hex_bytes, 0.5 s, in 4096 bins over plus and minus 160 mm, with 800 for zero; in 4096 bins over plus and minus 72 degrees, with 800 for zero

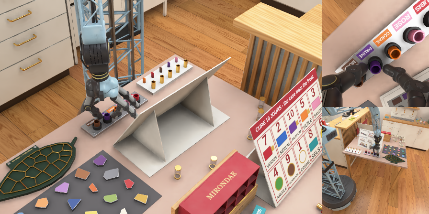R -177 1085 1138, 5 100 0, 100 -5 7, 30, tips 0 -28 176, 30 113 166, 0 25 178, -30 111 168. Base. Camera 1982, 1 68 74, 100 -2 0

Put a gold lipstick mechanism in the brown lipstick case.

9EDA1167C800800800CB78007EB8008008537B38008008008008747AB800800800
